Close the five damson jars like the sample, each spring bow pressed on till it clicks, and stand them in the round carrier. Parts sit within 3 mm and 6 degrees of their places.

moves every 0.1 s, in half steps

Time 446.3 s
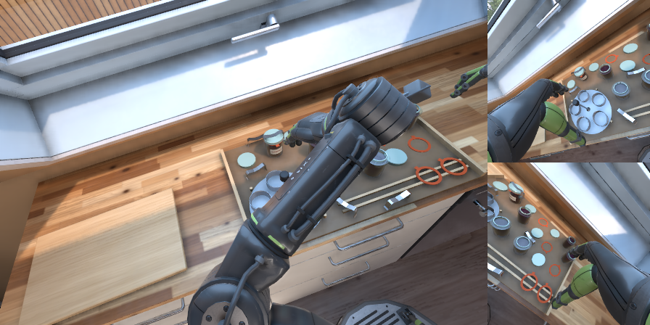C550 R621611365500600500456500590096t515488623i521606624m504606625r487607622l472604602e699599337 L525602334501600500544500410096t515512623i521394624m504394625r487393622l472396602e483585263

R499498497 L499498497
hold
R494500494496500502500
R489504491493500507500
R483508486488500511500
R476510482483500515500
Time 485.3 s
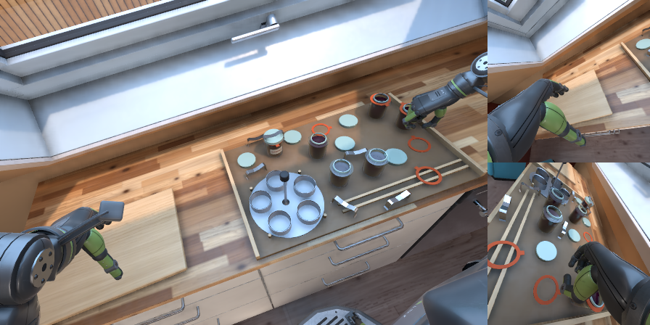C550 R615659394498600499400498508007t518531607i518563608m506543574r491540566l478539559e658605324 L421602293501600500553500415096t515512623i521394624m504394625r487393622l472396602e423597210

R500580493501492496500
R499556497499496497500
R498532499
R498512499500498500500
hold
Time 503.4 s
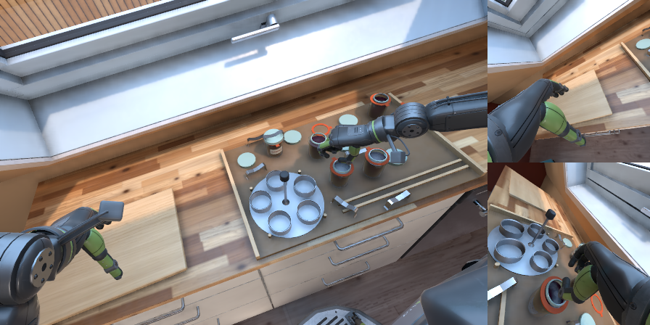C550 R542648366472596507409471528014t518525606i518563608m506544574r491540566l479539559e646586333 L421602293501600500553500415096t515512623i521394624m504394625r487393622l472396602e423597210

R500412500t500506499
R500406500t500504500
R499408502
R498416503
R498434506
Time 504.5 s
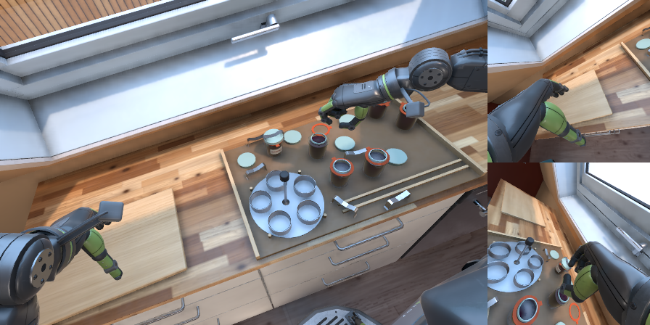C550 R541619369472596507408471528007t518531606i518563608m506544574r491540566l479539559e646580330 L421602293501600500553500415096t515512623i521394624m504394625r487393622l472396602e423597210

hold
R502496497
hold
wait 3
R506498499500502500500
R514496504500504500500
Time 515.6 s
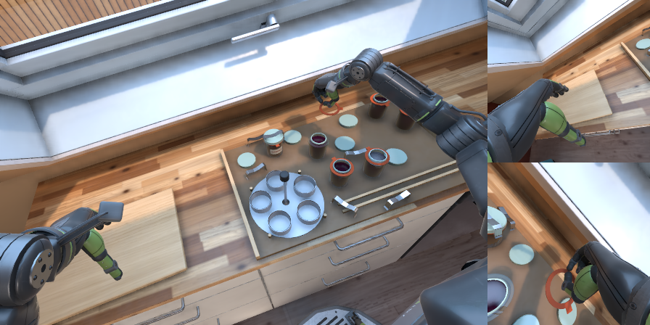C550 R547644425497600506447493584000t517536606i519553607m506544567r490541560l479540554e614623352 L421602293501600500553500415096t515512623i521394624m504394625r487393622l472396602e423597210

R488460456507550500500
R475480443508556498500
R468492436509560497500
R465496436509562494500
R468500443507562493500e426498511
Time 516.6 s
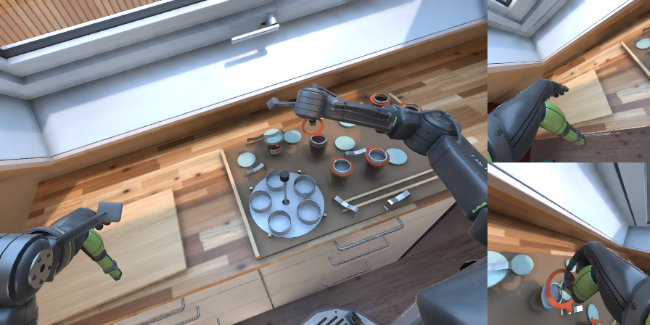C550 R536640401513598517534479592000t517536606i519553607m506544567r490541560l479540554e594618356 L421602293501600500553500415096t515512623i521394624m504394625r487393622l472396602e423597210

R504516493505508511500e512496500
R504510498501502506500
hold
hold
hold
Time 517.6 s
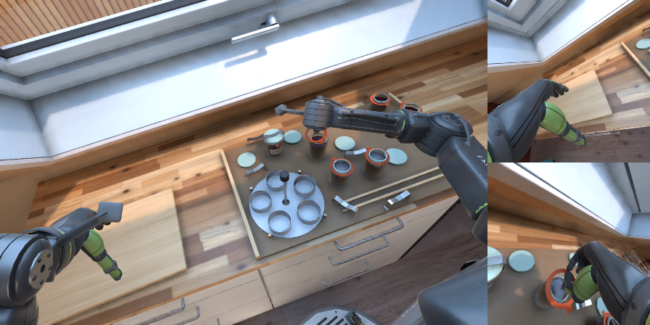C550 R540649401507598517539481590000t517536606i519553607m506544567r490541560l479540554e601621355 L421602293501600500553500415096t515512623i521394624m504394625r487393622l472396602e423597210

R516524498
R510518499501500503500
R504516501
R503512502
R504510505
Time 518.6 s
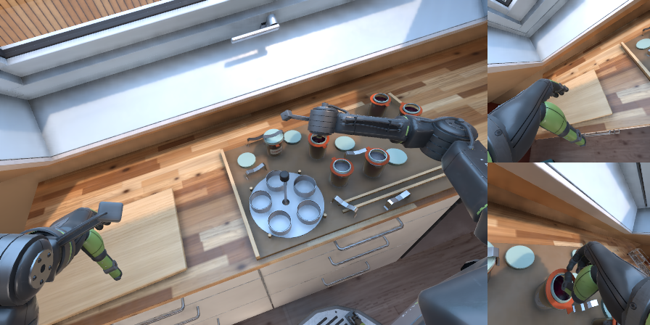C550 R542655402505598517539482590000t517536606i519553607m506544567r490542559l479540554e604624354 L421602293501600500553500415096t515512623i521394624m504394625r487393622l472396602e423597210

hold
hold
R504498501
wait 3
Rt500502499i500499499
Rt499500500i500499500
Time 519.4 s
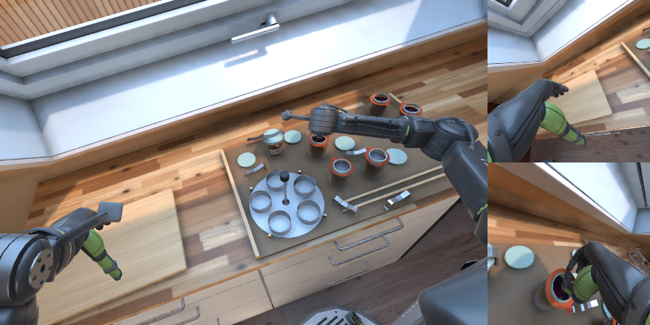C550 R542655402505598517539482590000t517536606i519553608m506544567r490542559l479540554e604624354 L421602293501600500553500415096t515512623i521394624m504394625r487393622l472396602e423597210

Rt500498500i500502500
Rt500495501i499505500
Rt501493501i499510500m500500502r500499502l500500501
Rt500496500r500500502l500499503
Rt500499499m500500502r500500502l500498503
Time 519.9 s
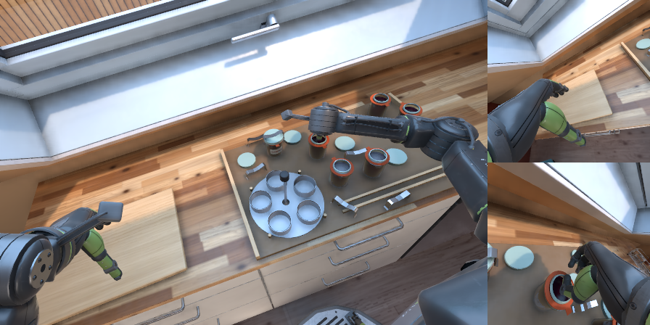C550 R542655402505598517540482590008t517530607i518562608m506544568r490541561l478540556e604624354 L421602293501600500553500415096t515512623i521394624m504394625r487393622l472396602e423597210

R501498498m500500505r500500502l501498503
R501494498t500501500m500500505l501499502
R501488498m500500505r500500502
R499476502r499500502l500500501
R492462504498498499500
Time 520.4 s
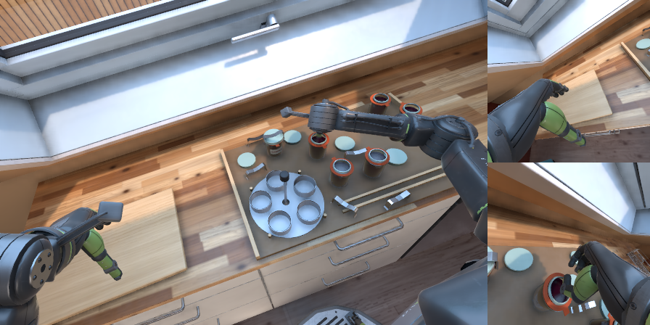C550 R542652403505598517539482590007t517531606i518563608m506543574r490541564l479538558e604623354 L421602293501600500553500415096t515512623i521394624m504394625r487393622l472396602e423597210

R481460511497494501500r500500502l500501501
R467466521493486503500
R451478535489476502500r500499501e462474506
R437490545486470503500r500499501
R437504545486470503500
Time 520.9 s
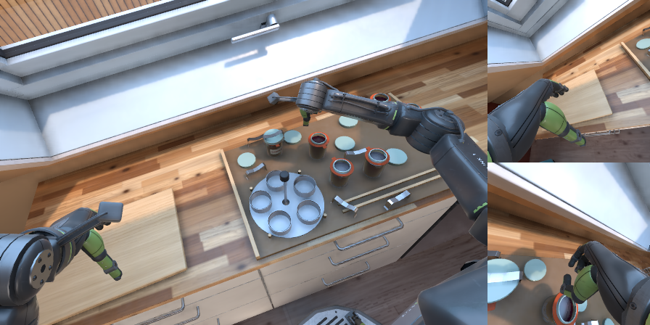C550 R529646411501600508522492597007t517531606i518563608m506543574r490540566l479539559e595618356 L421602293501600500553500415096t515512623i521394624m504394625r487393622l472396602e423597210

R443516539486470500500
R456536531488474500500
R470558521494484501500
R485568512496492502500
R496556502499496502500
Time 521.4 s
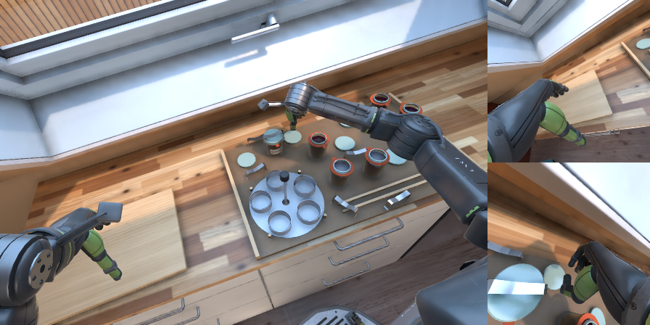C550 R519659417501600499506501600007t517531606i518563608m506543574r490540566l479539559e585621355 L421602293501600500553500415096t515512623i521394624m504394625r487393622l472396602e423597210

R503536499500496500500
hold
R503502499
hold
hold
Rt500499501i499501502
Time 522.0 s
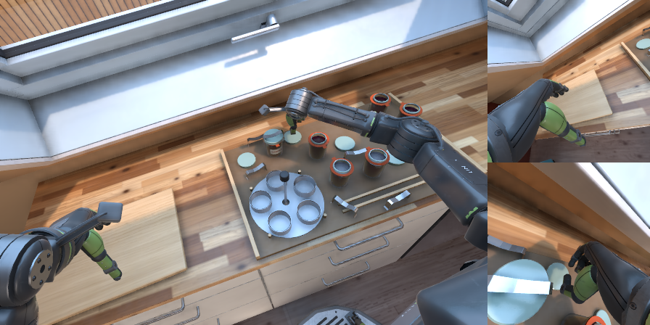C550 R519662417501600500504500600007t517531606i518563608m506543574r490540566l479539559e585623354 L421602293501600500553500415096t515512623i521394624m504394625r487393622l472396602e423597210

Rt501493509i499510511m499501511
Rt501480517i500524518m498512533
Rt499467516i503535514m497541547
Rt499468509i505529506m501561539
Rt498477501i506516500m502546519
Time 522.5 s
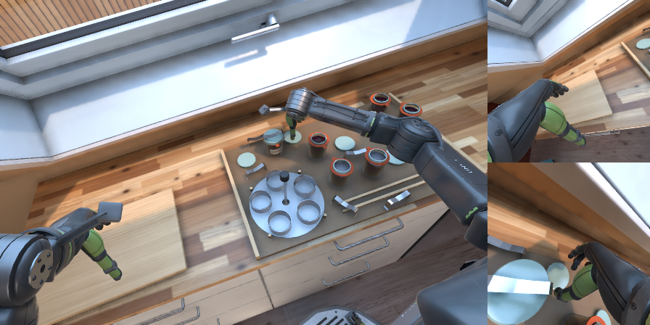C550 R519663417501600500504500600073t517500625i519598626m504577622r490540566l479539559e585623354 L421602293501600500553500415096t515512623i521394624m504394625r487393622l472396602e423597210

Rt498488498i504508498m502525502
Rm501510499
Rt499497499i501502499
hold
hold
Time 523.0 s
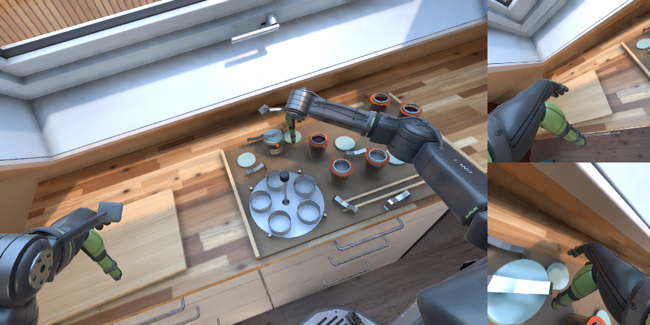C550 R519662417501600500504500600096t515488623i523601626m506606625r490540566l479539559e585623354 L421602293501600500553500415096t515512623i521394624m504394625r487393622l472396602e423597210

hold
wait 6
R504518498501502503500t500504501i500501500m500497500
R504536498t500510501i500498499m500489500
R503536499
R503528499i500497499m500495500
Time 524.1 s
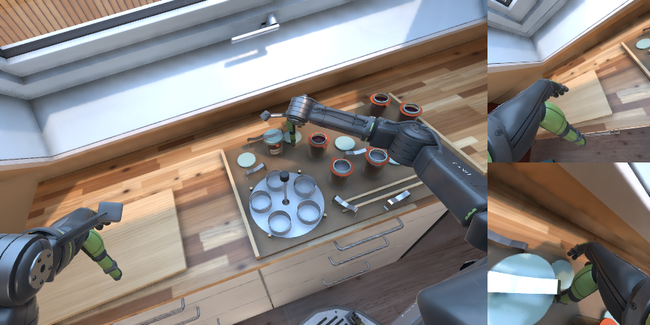C550 R519669417500600500505500600085t516497624i523599625m506596625r490540566l479539559e586626354 L421602293501600500553500415096t515512623i521394624m504394625r487393622l472396602e423597210

R503522499t499502500i501500500m500499500e498502499
R504518498i500497500m500499500e498502499
R503510499
Ri500497500
hold
hold
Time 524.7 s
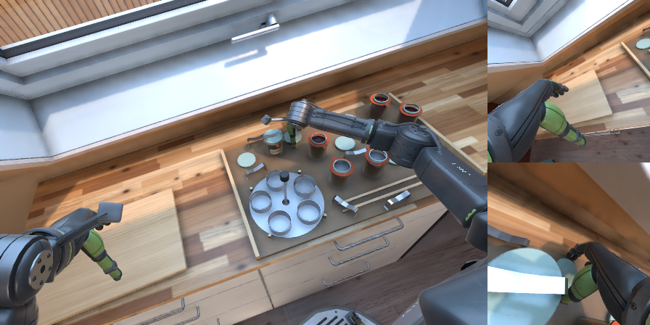C550 R519672417500600500505500600082t515498624i524595625m506596625r490540566l479539559e586627353 L421602293501600500553500415096t515512623i521394624m504394625r487393622l472396602e423597210

Rt500513500i500487500m500487500
hold
R502500497t500512500i500489500
Rt501500500i500499500m500495500
Rt501503500i500498500m500499500
Rt501510500i499494500m500496500r500500498l500500499
Rt501517500i499491500m500493500r500500497l500500497
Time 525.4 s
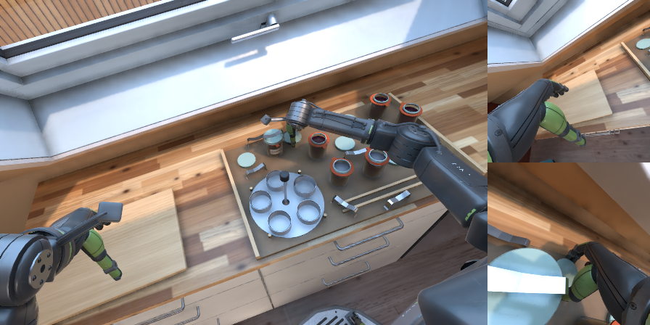C550 R519672417500600500505500600064t515506624i524585625m506586625r490540566l479539559e586627353 L421602293501600500553500415096t515512623i521394624m504394625r487393622l472396602e423597210

Rt501519499i499490500m500492499l501500497
R503496499i499489500m500491499r500500497
R503488499r500500497l501501498
R503472499500498500500i499489499l500500498
R504452498500496500500t501518498r500500497l500500498
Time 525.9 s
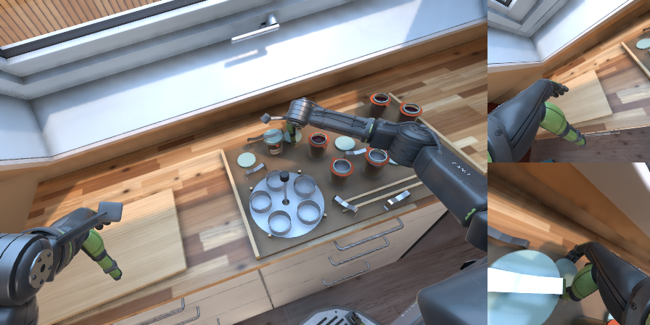C550 R519670417500600500505500600061t515508625i524584626m506584625r490540561l479540555e586626354 L421602293501600500553500415096t515512623i521394624m504394625r487393622l472396602e423597210

R510432492500492500500l500500498
R521414483502488501500r500501497l500501498
R537412469500482500500
R553424456499474502500e579476504
R567446446499470502500m500493499r500501498l500501498e598484497
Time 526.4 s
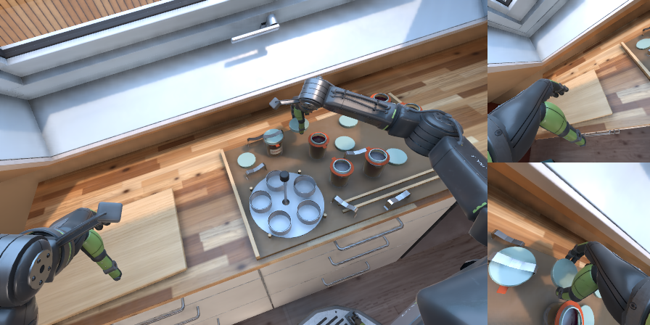C550 R526650411500600500490500600061t515508624i524584625m506584625r490541558l479540553e598620355 L421602293501600500553500415096t515512623i521394624m504394625r487393622l472396602e423597210

R576468440500470500500e601496488
R568484444498474499500e588498483
R549492458498482499500r499502499
R529498474497490501500
hold
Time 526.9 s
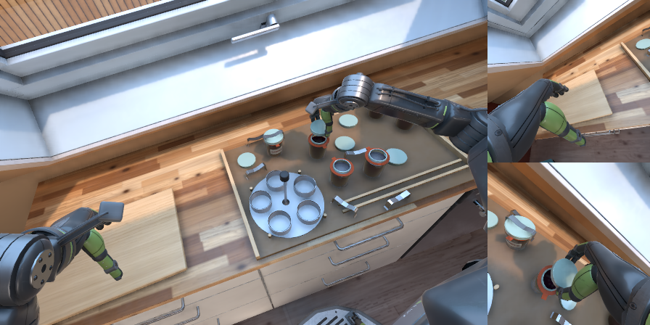C550 R541646399500600500471500596061t515508624i524584625m506584625r490543556l478541551e619619352 L421602293501600500553500415096t515512623i521394624m504394625r487393622l472396602e423597210

R502500497
R501500498
hold
R498504492501500498500
R490516482502500497500
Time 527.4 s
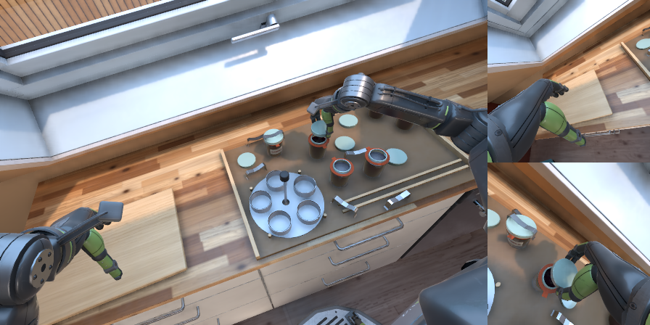C550 R541647398500600500471500596061t515508624i524584625m506584625r490543556l478541551e619619351 L421602293501600500553500415096t515512623i521394624m504394625r487393622l472396602e423597210

R487524477502500497500
R490522482504500498500
R495518489
R499518494
R501514498
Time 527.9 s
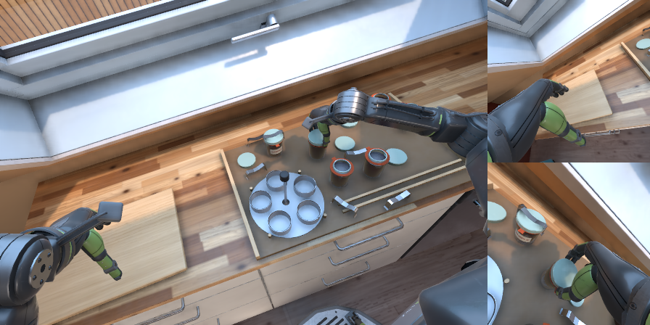C550 R539653395502600502471499596061t515508624i524584625m506584625r490543556l478541551e618622351 L421602293501600500553500415096t515512623i521394624m504394625r487393622l472396602e423597210

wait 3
Rt500514499i499492499m500494499
Rt500505500i500497500m500498500
R503502499t500499500i500501500m500501500
Rt500497500i500503500m500503500
Rt500495500i500505500m500505500
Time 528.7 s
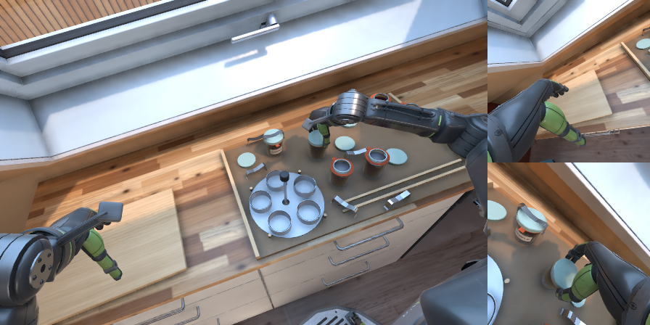C550 R538654395502600502471499596065t514505624i524586625m506586625r490543556l478541551e618622351 L421602293501600500553500415096t515512623i521394624m504394625r487393622l472396602e423597210

Rt501491500i500511500m500511500r500498504l500500503
Rt501493500i500509500m500509500l500499503
Ri500505500r500498507l501498506
Rt500500501m500501500r500500504l500499504
R501498498t500501500r500500503l500500503
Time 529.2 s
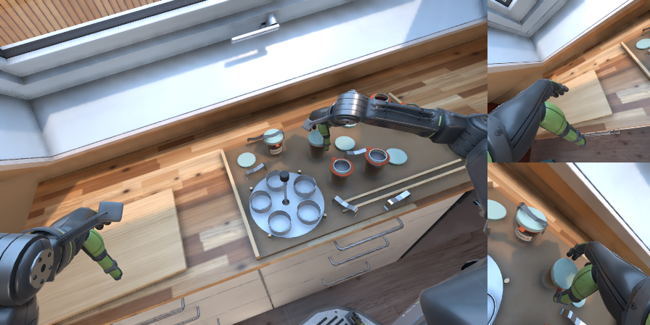C550 R539654395502600502471499596083t515497624i524595625m506596625r490541562l478540556e618622351 L421602293501600500553500415096t515512623i521394624m504394625r487393622l472396602e423597210

Rr500500502l500500502
R501498498r500500502
R501492498r500500502
R498474499500498500500r500500502l501500501
R492456497500496500500
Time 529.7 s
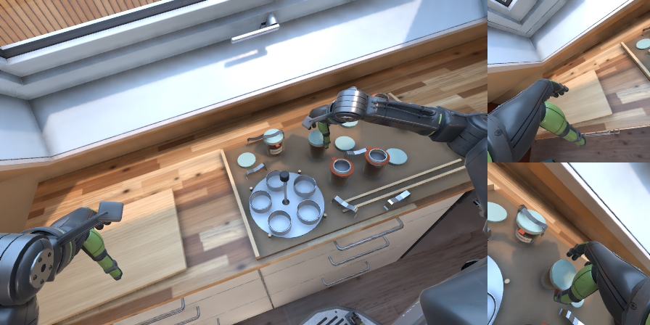C550 R538650395502600502470499595082t515499624i524595625m506595625r490541565l478540559e618621351 L421602293501600500553500415096t515512623i521394624m504394625r487393622l472396602e423597210

R475448498500494500500r500499501
R456454497500492500500l500499501
R435470498500482500500
R422484499500472500500
R410494498499468502500e431494510
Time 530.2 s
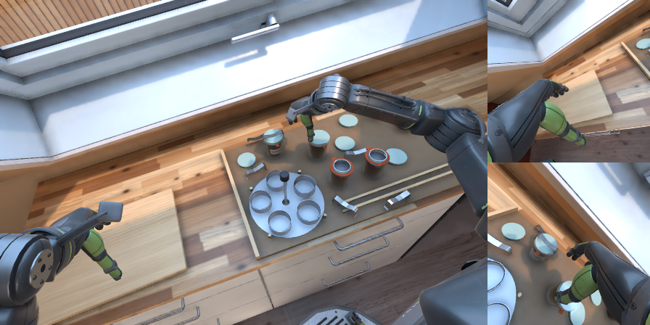C550 R522642395502600501455500589082t515498624i524595625m506595625r490540566l478539560e605618355 L421602293501600500553500415096t515512623i521394624m504394625r487393622l472396602e423597210

R404496497499470502500e423492507
R397498497500470500500e417490503
R397498497500470500500
R398498498501472503500
R401500497501472503500
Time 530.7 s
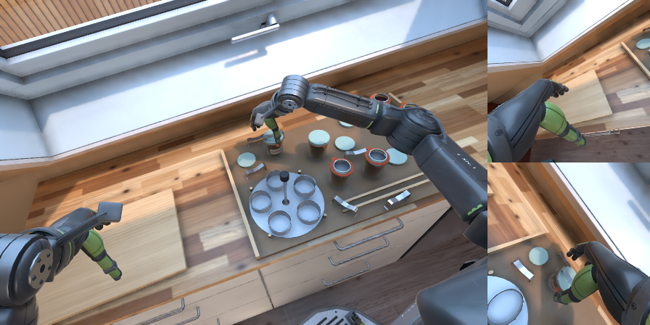C550 R494642394501600501432500573082t515498624i524595625m506595625r490540566l478539560e583616355 L421602293501600500553500415096t515512623i521394624m504394625r487393622l472396602e423597210

R410506498499470502500
R422514499500470500500
R441534499502478501500
R458556499501486503500
R478576500501492503500
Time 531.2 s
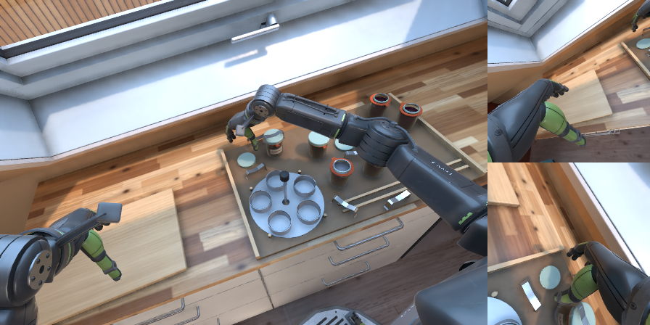C550 R475652394501600500418501557082t515498624i524595625m506595625r490540566l478539560e564617350 L421602293501600500553500415096t515512623i521394624m504394625r487393622l472396602e423597210

R494584501502494501500
R503570499500494500500
R506546499500496500500
R504520498
R504506498
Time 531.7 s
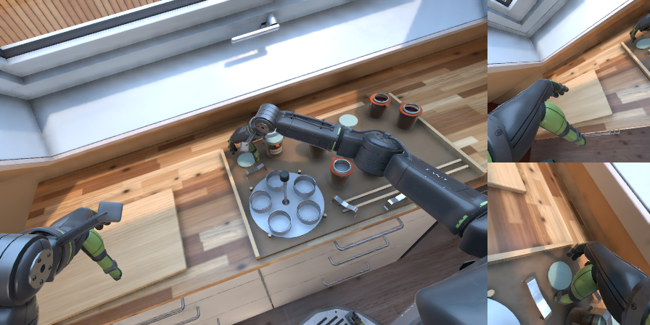C550 R475666394501600500416501554082t515498624i524595625m506595625r490540566l478539560e563625348 L421602293501600500553500415096t515512623i521394624m504394625r487393622l472396602e423597210

hold
hold
R504510501499500502500
R506520502
R507522500
R506518499
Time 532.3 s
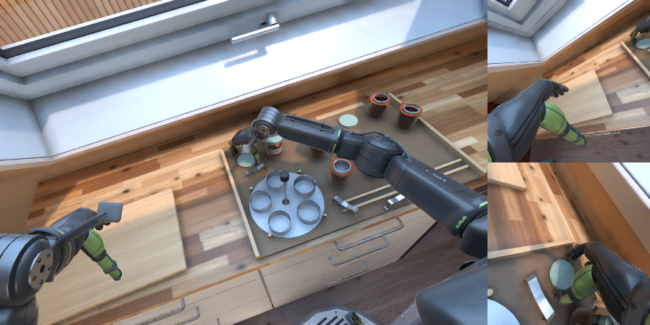C550 R475669395501600500416501554082t515498624i524595625m506595625r490540566l478539560e564627348 L421602293501600500553500415096t515512623i521394624m504394625r487393622l472396602e423597210

R504516498e499502497
R501512498
R503504499
R504502498
Rm501500500
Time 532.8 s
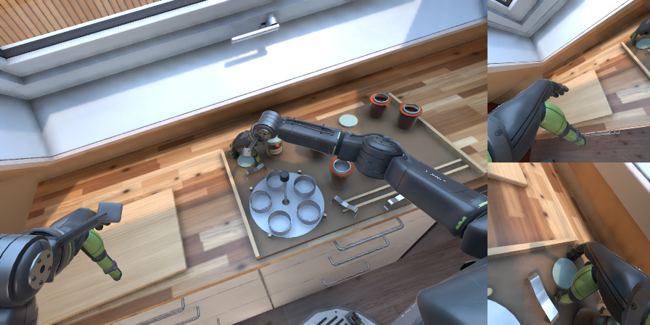C550 R475672394500600500416500554082t515498624i524595625m506596625r490540566l478539560e564627348 L421602293501600500553500415096t515512623i521394624m504394625r487393622l472396602e423597210

hold
Rt500507500i500494500m501494500
Rt500513500i500488500m500488500
Ri500488500m500487500
Rt500506500i500495500m500489500
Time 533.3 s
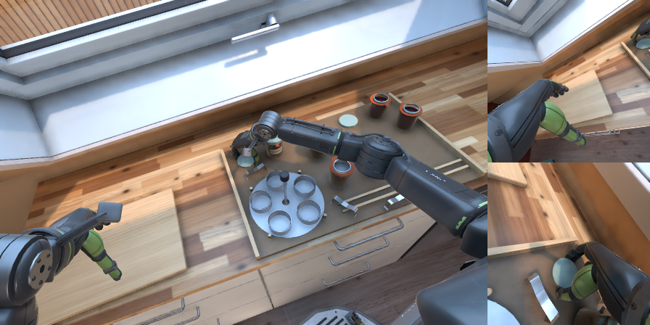C550 R475672395500600500416500554064t515507624i524586625m506587625r490540566l478539560e564627348 L421602293501600500553500415096t515512623i521394624m504394625r487393622l472396602e423597210

R504500498t500499500i499500500m500495500
Rt500503500i499498500m500499500
Rt500511500i499495500m500496500r500500498l501501498
Rt501518499i499491500m500493499r500500497
R504498498t501519499i499490500m500491499l501501497
R504492498i499489500m500490499r500500497l501500497
R503480499r500500497
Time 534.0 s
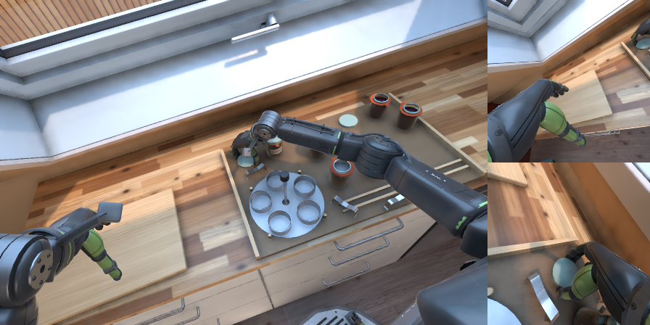C550 R475672394501600500416501554061t515509624i524586626m506586625r490540562l479540556e564627348 L421602293501600500553500415096t515512623i521394624m504394625r487393622l472396602e423597210

R503458499t501518498l500500498
R504440498r500500497l500500498
R504416498
R507398497499498502500r500501497l500501498
R520402492
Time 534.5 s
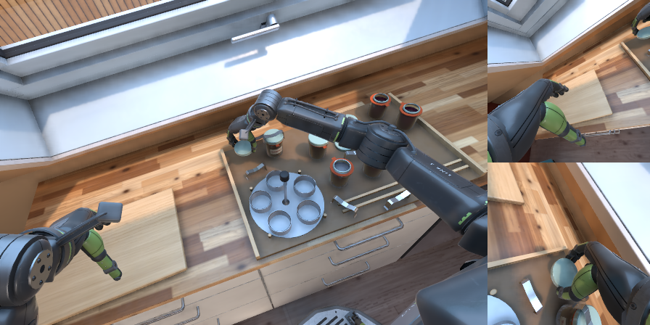C550 R476652394500600500416500554061t515509624i524585626m506585625r490540559l478540553e564619349 L421602293501600500553500415096t515512623i521394624m504394625r487393622l472396602e423597210

R540418486500500500500
R569446479r500501498l500501498e570486525
R591470471
R604490466
R608498463r500502499
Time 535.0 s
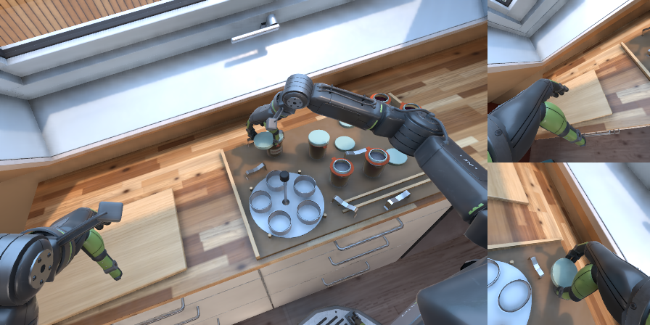C550 R497642387500600501416500554061t515509624i524585626m506585625r490541556l478541551e585617355 L421602293501600500553500415096t515512623i521394624m504394625r487393622l472396602e423597210

R609500462
R609498462
R609500462
R609500462
R609500462e610494472
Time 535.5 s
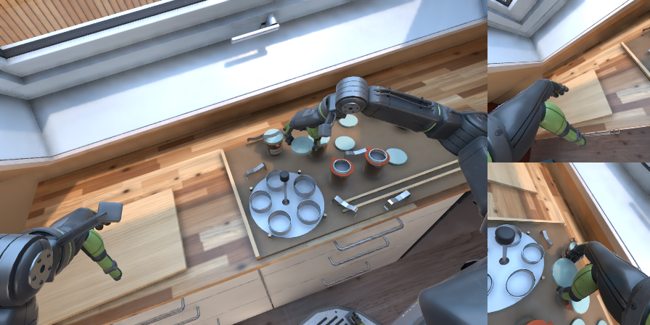C550 R526642377500600501416500554061t515509624i524585626m506585625r490543556l478541551e614621353 L421602293501600500553500415096t515512623i521394624m504394625r487393622l472396602e423597210

R611500463
R602502464
R593506468
R566514476
R539520485
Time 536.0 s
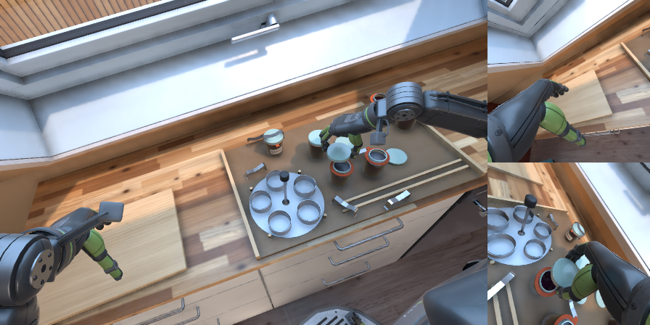C550 R549644369500600500416500554061t515509624i524585626m506585625r490543556l478541551e640618341 L421602293501600500553500415096t515512623i521394624m504394625r487393622l472396602e423597210

R516514494
hold
hold
hold
hold
hold
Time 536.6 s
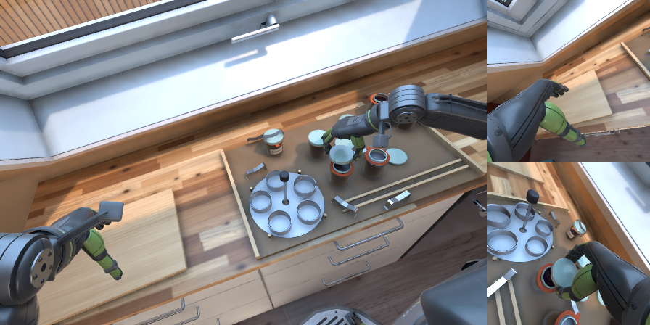C550 R550646369500600500416501554061t515509624i524585626m506585625r490543556l478541551e642617340 L421602293501600500553500415096t515512623i521394624m504394625r487393622l472396602e423597210

R504510483499500502500
R505522470498500503500
R506524473
R504518483499500502500
R501518491
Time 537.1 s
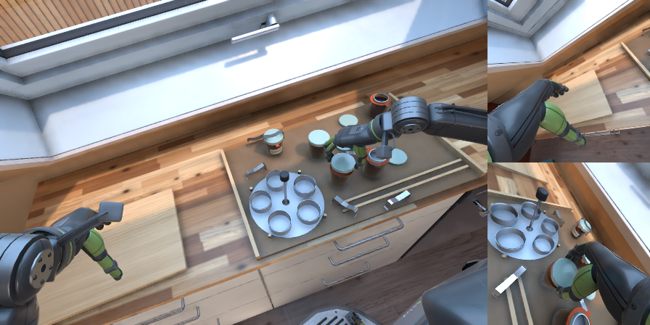C550 R550651364499600498416500554061t515509624i524585626m506585625r490543556l478541551e645618337 L421602293501600500553500415096t515512623i521394624m504394625r487393622l472396602e423597210

R501518496
R501510498
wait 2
Rt500514499i500492499m500494499
R501500498t500505500i500497500m500498500
Rt500499500i500501500m500501500
Rt500497500i499503500m500503500
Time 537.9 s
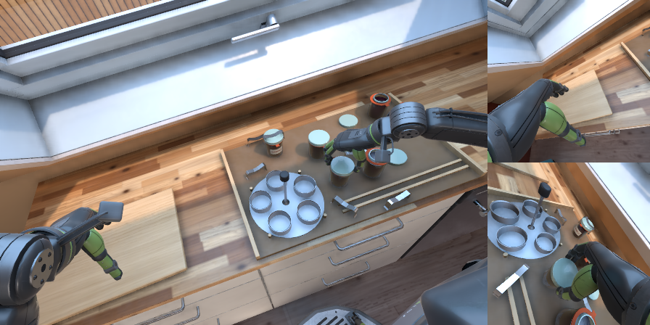C550 R550653364499600498416500554064t515508624i524587626m506587625r490543556l478541551e646618337 L421602293501600500553500415096t515512623i521394624m504394625r487393622l472396602e423597210

Rt500495500i500505500m500505500
Rt500489500i500511500m500510500r500498504l500500503
Rt500491500i500507500m500507500r500499504l500499503
Rt500495500r500498507l501498506
Rl500499504
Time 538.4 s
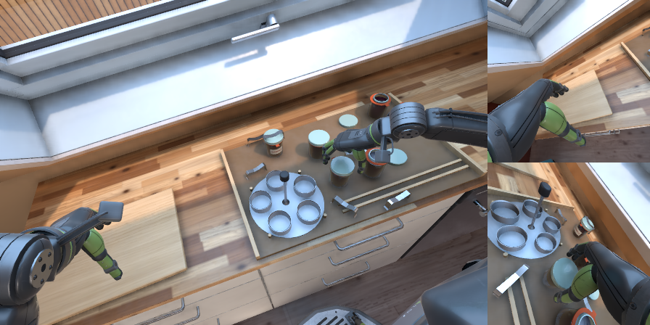C550 R550654364499600498416500554083t514497624i524596626m506596625r490541561l478540555e646618337 L421602293501600500553500415096t515512623i521394624m504394625r487393622l472396602e423597210

Rr499500504l500500503
R503492499r500500502l500500502
R504478505r500500502
R507462514
R515462539l501500501
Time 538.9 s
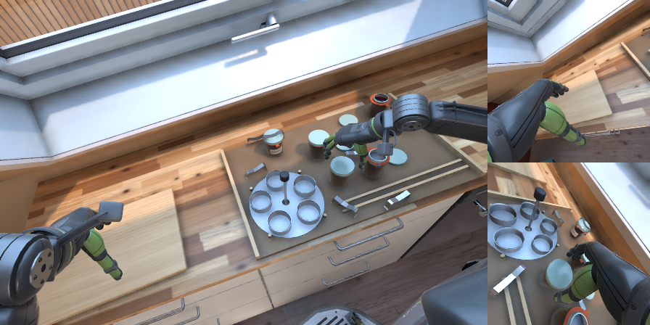C550 R551648366499600498416500554083t514498624i524596625m506596625r490541565l478540558e645617337 L421602293501600500553500415096t515512623i521394624m504394625r487393622l472396602e423597210

R526470565r500499501
R533484584503500499500
R535494592l500499501
R537500596
R538506592501502498500
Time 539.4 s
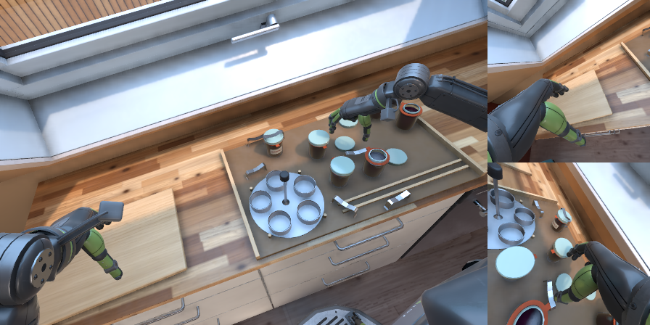C550 R560646390499600499416500554083t514498624i524596625m506596625r490540566l479539560e643618339 L421602293501600500553500415096t515512623i521394624m504394625r487393622l472396602e423597210

R531524576
R524544559
R514564533
R507574514503500499500e502512497
R504566505
